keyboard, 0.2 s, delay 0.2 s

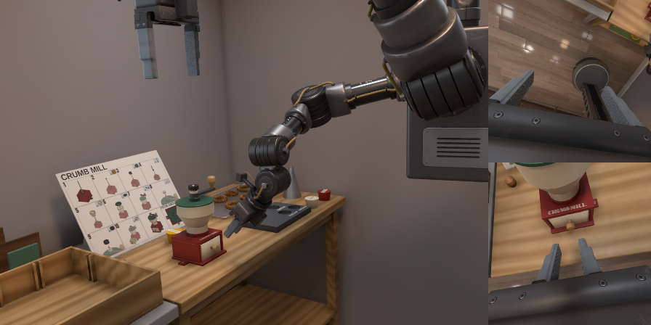R -59 438 1220, -56 74 37, 56 1 83, 29. L -115 -7 764, 0 100 0, 44 0 90, 110. Base. Camera 539, -1 20 98, 100 6 0

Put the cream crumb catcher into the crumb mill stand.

R> d2 r2 s1
